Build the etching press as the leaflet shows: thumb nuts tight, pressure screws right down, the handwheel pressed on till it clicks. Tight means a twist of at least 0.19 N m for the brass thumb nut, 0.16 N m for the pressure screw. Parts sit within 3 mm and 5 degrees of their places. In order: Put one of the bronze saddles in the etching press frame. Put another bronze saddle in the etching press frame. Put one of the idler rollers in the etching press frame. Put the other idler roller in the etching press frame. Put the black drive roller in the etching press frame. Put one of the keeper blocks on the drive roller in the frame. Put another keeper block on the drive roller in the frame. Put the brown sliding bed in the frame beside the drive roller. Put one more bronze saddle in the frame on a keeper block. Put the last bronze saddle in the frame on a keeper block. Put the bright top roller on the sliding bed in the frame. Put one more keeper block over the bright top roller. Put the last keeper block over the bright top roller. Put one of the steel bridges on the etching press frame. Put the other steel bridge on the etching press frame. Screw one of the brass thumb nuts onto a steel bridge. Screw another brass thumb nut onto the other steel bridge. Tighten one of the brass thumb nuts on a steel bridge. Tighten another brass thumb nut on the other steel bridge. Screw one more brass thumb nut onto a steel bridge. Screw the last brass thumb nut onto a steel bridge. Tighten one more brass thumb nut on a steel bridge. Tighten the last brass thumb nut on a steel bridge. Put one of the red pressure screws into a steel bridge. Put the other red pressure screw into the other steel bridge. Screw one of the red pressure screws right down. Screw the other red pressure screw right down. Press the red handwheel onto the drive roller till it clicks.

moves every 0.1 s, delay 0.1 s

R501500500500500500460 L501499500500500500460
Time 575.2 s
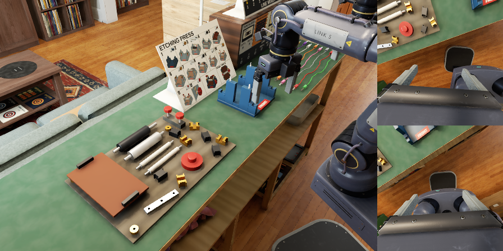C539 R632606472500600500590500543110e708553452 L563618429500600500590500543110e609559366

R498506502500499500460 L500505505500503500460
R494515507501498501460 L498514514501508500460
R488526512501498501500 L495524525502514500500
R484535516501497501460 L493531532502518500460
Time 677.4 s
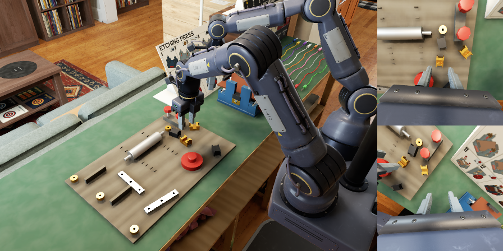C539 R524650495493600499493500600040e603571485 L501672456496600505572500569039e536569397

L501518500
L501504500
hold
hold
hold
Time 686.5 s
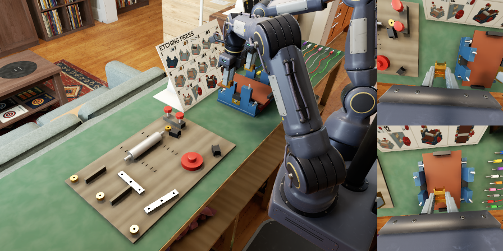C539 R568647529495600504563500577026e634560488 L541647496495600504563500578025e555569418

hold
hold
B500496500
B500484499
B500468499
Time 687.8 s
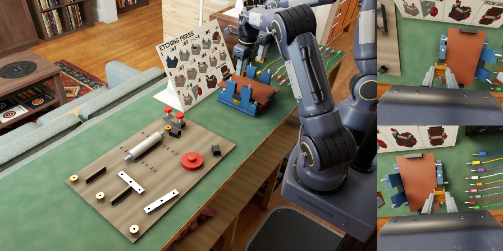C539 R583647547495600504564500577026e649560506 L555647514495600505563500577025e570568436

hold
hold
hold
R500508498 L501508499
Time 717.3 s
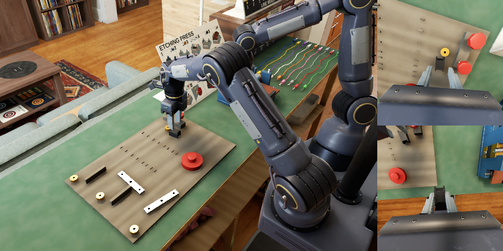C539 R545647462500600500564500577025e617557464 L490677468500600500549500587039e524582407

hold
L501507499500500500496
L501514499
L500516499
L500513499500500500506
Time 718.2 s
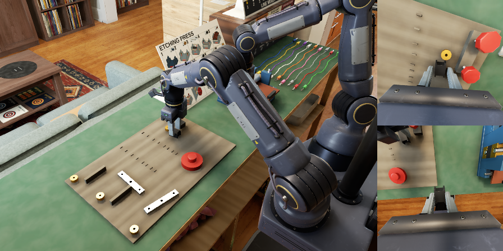C539 R545647462500600500564500577025e617557464 L490686468500600500550500587035e523585410

hold
L501499500500500500465
L501499499
hold
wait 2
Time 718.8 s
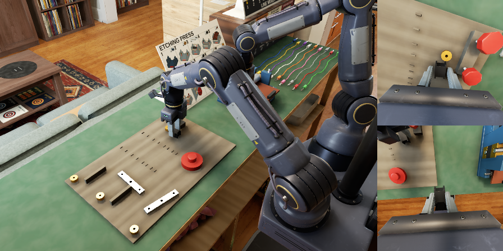C539 R545647462500600500564500577025e617557464 L490686468500600500549500587035e522586410

hold
hold
hold
hold
hold
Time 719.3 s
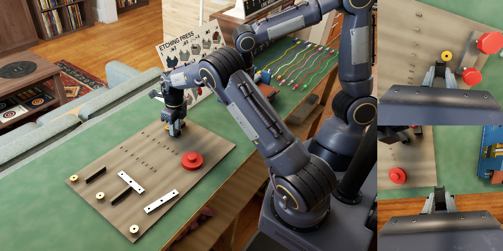C539 R545647462500600500564500577025e617557464 L490686468500600500550500587025e522586410

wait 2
R504499512 L501487500
R507499526 L501473500
R511499538 L501460500
R513500545 L502455500
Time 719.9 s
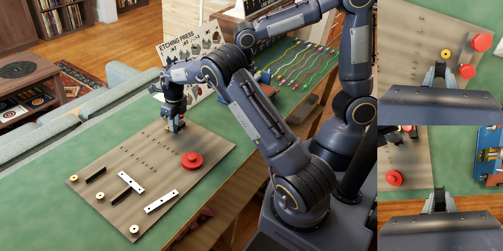C539 R547647472500600500564500577025e619558466 L490676468500600500549500587025e524581407

R513499548 L507450502
R514499549 L514449505500501500500
R514499549 L528459510500503500500
R514500550 L541471515500505500500
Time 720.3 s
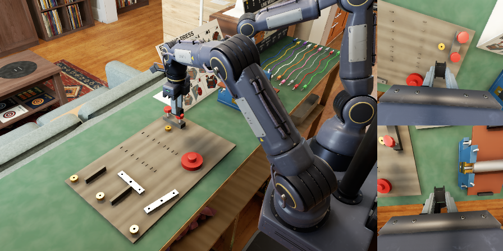C539 R552646493500600500564500577025e622559472 L496657470500600500551500586025e530574403

R513500549 L549482519499506500500
R513500547 L551486520500506500500
R511499538 L551488520500506500500
R508499527 L550488519500506500500
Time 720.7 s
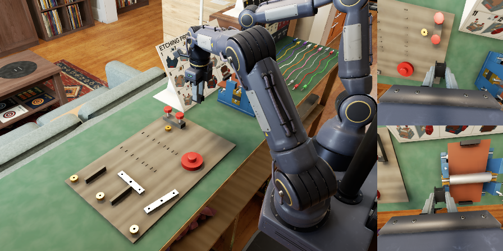C539 R557647513500600500564500577025e622561477 L517650479500600500559500581025e539571406

R504499513 L542490515500505500500
R502499504 L532492511500504499500
L517495506
hold
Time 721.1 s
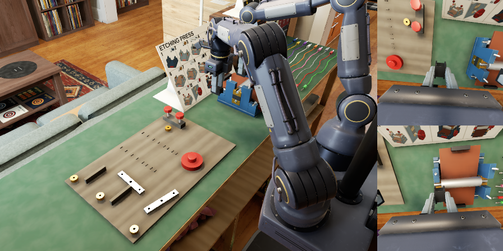C539 R559647517500600500564500577025e622562478 L531647485500600499563500577025e545570410

hold
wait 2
R500499498
R499499498 L500499497
hold
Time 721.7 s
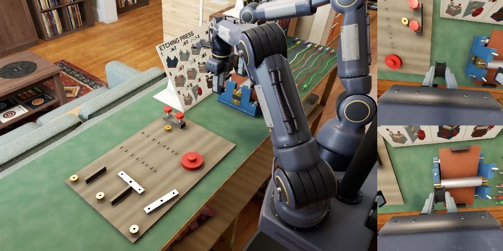C539 R558647517500600500564500577025e622562478 L531647485500600500563500577025e545570409

R500499498
hold
hold
B500499500
B500492500
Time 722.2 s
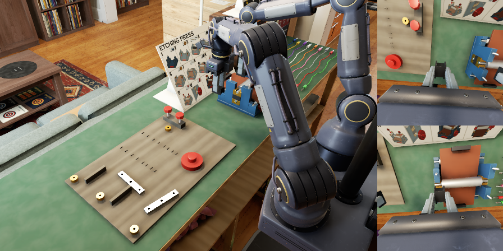C539 R558647517500600500564500577025e622562478 L531647484500600500563500577025e545570409

B500478500
B500463500
B500451501
B500444501
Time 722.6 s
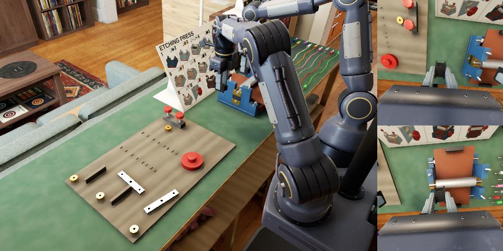C539 R565646525500600501564499577025e631562489 L538647492501600500563500577025e554570420

B500444500
B501449500
B501457500
B500470500
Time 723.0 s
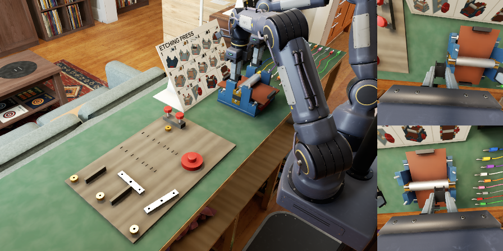C539 R580647543500600500563500577025e645562506 L553647511500600499563500578025e568570437

B500485500
L499499496
hold
hold
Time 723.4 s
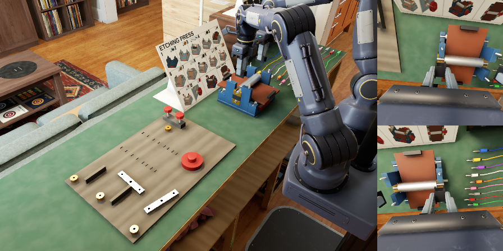C539 R583646547500600500563500577025e647562509 L556647515500600500563500578025e570570440

hold
hold
hold
hold
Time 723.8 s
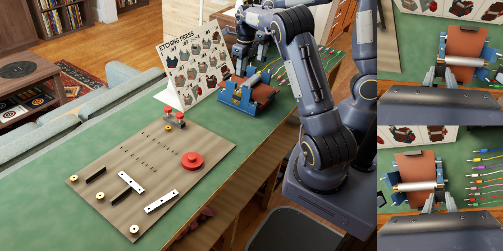C539 R584647548500600500564500577025e647562509 L556647515500600499563500578025e570570440

R501508499 L501509499
R503518500 L502518500501501500500
R503523501 L501522500
R501519500 L501518500
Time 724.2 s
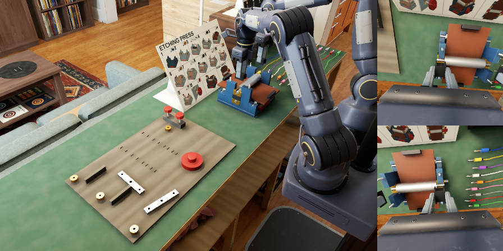C539 R584652548500600500564500577025e646563510 L557652515500600500564500577025e570571441

R500511498 L500511499
hold
L500499498
hold
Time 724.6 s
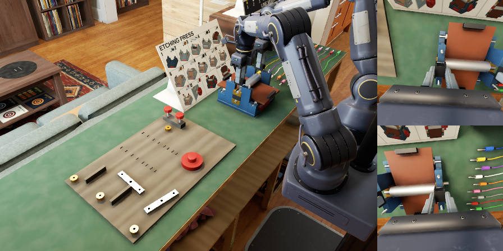C539 R584656548500600500564500577025e645563511 L557656515500600500564500577025e569572442

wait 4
L501499500
hold
hold
hold
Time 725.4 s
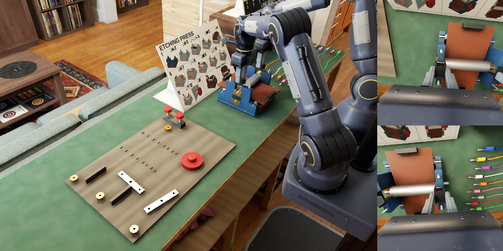C539 R584656548500600500563500577025e645563511 L557656516500600500564500577025e569572442

R500500499 L500501498
R501502499 L500503498
R501507499 L500508499
R500512499 L500512499
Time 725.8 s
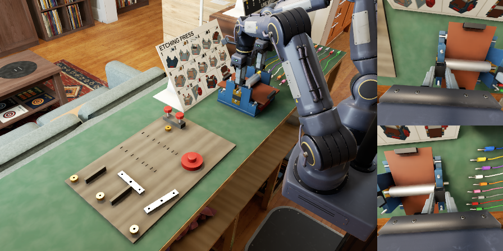C539 R584658548500600500563500577025e644563511 L557658516500600500564500577025e569573443

R500515499 L500515499
R501515499 L500515499
R501509499 L501509498
hold
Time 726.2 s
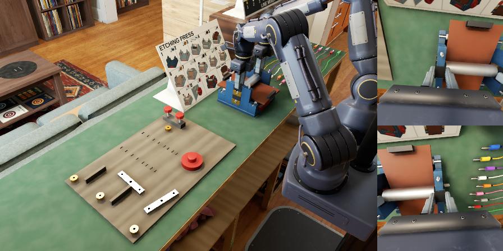C539 R584664548500600500564500577025e642565513 L557664516500600500564500577025e569574444

hold
hold
R500499499500500500515 L500499499500500500514
R500499499500500500507 L500499499500500500507
hold
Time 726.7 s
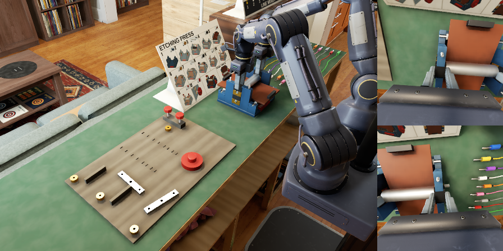C539 R584664548500600500564500577025e642565513 L557664516500600500564500577025e569574444

hold
hold
hold
R500498498 L501498499
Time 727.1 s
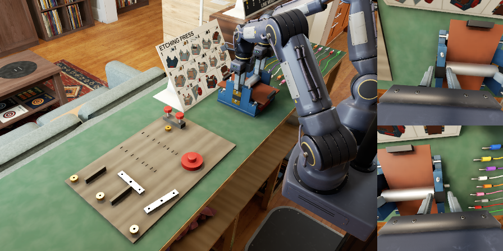C539 R584664548500600500564500577032e642565513 L557664516500600500564500577032e569574444

R500488498 L501487499
R500477497 L499475497
R498468492500496500500 L492468491
R494468483500491500505 L483469483500501500505
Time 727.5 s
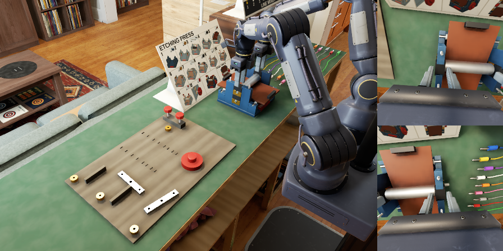C539 R584657547500600500563500578032e645563510 L556657515500600500564500577032e569571441

R488479469500484500500 L471480474500502500500
R483492458500477500500 L463493466500502500500
R481499452500474500500 L459500462500502500500
R481500451500474500500 L459500462500502500500
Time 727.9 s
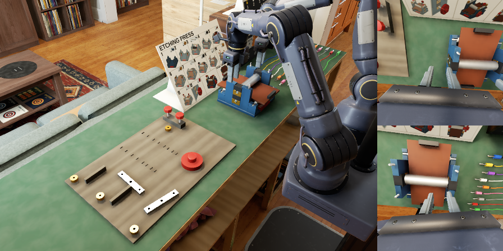C539 R578650534500600500540500592037e646561507 L543650504500600500566499575037e564567430

R482500451500473500497 L460499462499502500497
R482500452500473500500 L460499462499503500500
R482499451500474500507 L459500462500503501500
R482499451500474500500 L460499464500502501500
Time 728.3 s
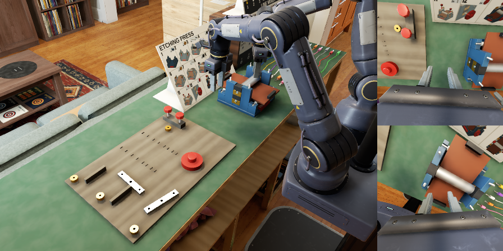C539 R570650513500600500502500600037e641561503 L526650488501600500569500573034e558566420

R482499451500473500500 L467499469
R481499452500474500500 L475500476500501500500
R482500453499475500500 L488499487
R483500454499475500500
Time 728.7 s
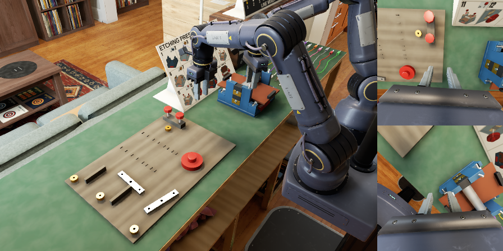C539 R562650493500600501464500593034e633562500 L513650476500600500570500572034e555566414

R486499461500479500500 L501499500
R490499471500484501500
R495500485500491501500
hold
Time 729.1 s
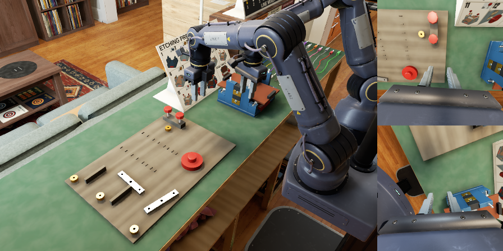C539 R556650478500600500439500579034e627564497 L512650475500600500570500571034e555566414

hold
hold
hold
hold
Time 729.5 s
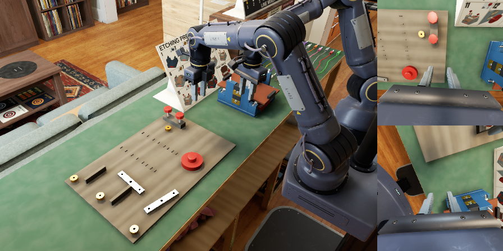C539 R556650477500600500438500578034e627564497 L512650475500600500570500571034e555566414

R502499501 L502499500
R502499502 L502499501
hold
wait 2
B500501500
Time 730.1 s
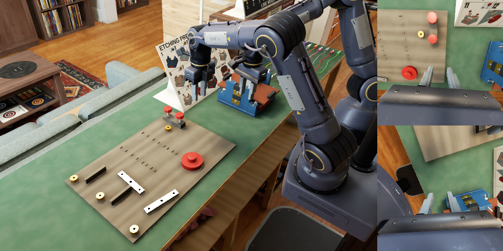C539 R556650478500600500438500579034e627564497 L512650476500600500570500571034e555566415

B500506500
B500515500
B500525500
B500534500
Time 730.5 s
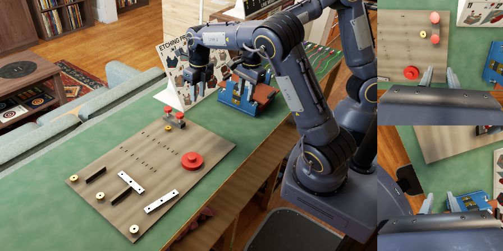C539 R553650474500600500438500579034e624564493 L509650472500600500570500571034e551566410

B500542500
B500548500
B499554500
B499560500
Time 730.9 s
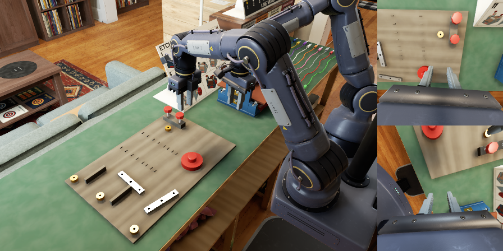C539 R540650458500600500438500579034e611564477 L496650456500600500570500571034e538566395

B500565500
B500569500
B500570500
B500569500
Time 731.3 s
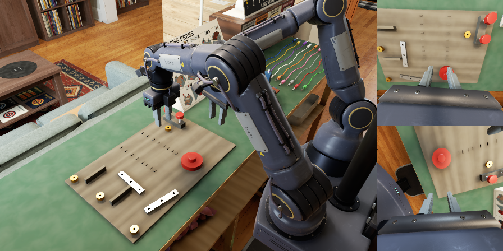C539 R521650436500600500438500578034e592564455 L477650433500600500570500571034e520566372

L502499500 B499569500
B499568500
B500565500
B500561500
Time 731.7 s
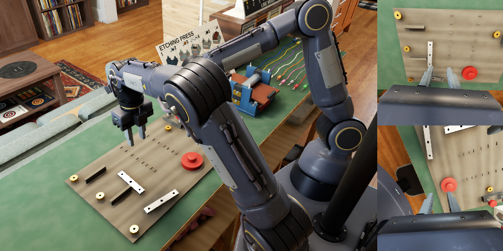C539 R503650413500600500438500579034e574564432 L459650411500600500570500571034e501566350

B500555500
B500550500
B500543500
B499534500
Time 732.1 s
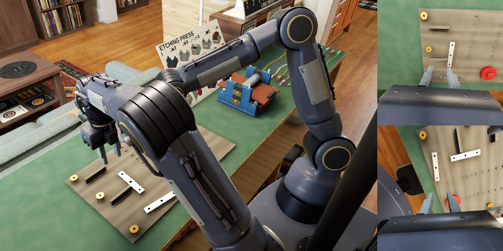C539 R488650396500600501438500579034e560564415 L444650394500600500570500571034e487566333

B499526500
B500517500
hold
hold
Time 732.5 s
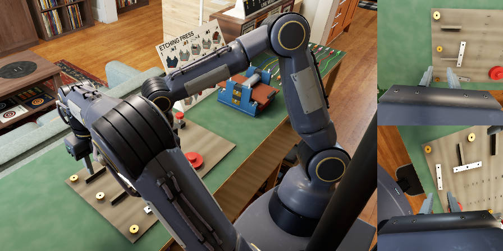C539 R483650390500600501438500579034e555563409 L439650388500600500570500571034e482566327

hold
hold
hold
hold
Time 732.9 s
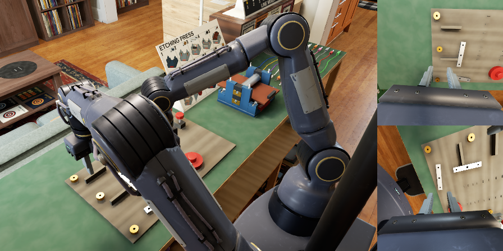C539 R484650390500600500438500579034e555564409 L440650388500600500570500571034e482566327

hold
R501510499
R500522498
R499534498
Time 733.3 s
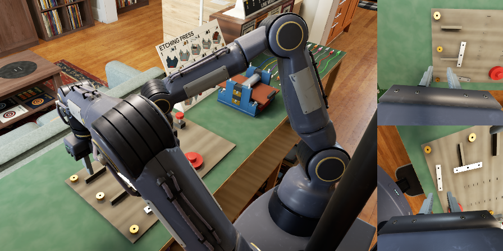C539 R484655390500600500438500579034e553565409 L440650388500600500570500571034e482566327

R498541497
R498543496
R499542497
R499534498
